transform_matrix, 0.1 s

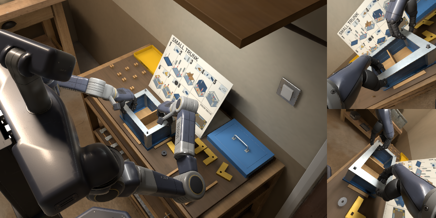R 484 48 127, 3 2 -100, -1 100 2, 19, tips 16 29 124, 24 63 125, 7 63 125, -10 43 56, -22 42 51. L 389 203 128, 3 2 -100, -100 0 -3, 19, tips 15 -30 125, 24 -64 125, 6 -65 125, -10 -43 56, -22 -42 51. Base. Camera -33 -646 1222, 38 53 -76, 81 -59 0
right matrix: -0.999 -0.007 0.032 0.484 -0.006 1.000 0.019 0.048 -0.032 0.019 -0.999 0.127; gripper: 0.019; thumb: 0.016 0.029 0.124; index: 0.024 0.063 0.125; middle: 0.007 0.063 0.125; ring: -0.010 0.043 0.056; little: -0.022 0.042 0.051
left matrix: 0.005 -0.999 0.031 0.389 -1.000 -0.005 0.019 0.203 -0.019 -0.032 -0.999 0.128; gripper: 0.019; thumb: 0.015 -0.030 0.125; index: 0.024 -0.064 0.125; middle: 0.006 -0.065 0.125; ring: -0.010 -0.043 0.056; little: -0.022 -0.042 0.051
base: 0.000 0.000 0.000

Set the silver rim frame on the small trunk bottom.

right matrix: -0.999 -0.007 0.033 0.485 -0.006 1.000 0.018 0.048 -0.033 0.018 -0.999 0.123; gripper: 0.004; thumb: 0.016 0.041 0.121; index: 0.023 0.055 0.123; middle: 0.006 0.057 0.123; ring: -0.010 0.044 0.056; little: -0.021 0.042 0.051
left matrix: 0.005 -0.999 0.033 0.389 -1.000 -0.004 0.019 0.203 -0.019 -0.033 -0.999 0.124; gripper: 0.005; thumb: 0.016 -0.043 0.121; index: 0.023 -0.057 0.123; middle: 0.006 -0.058 0.122
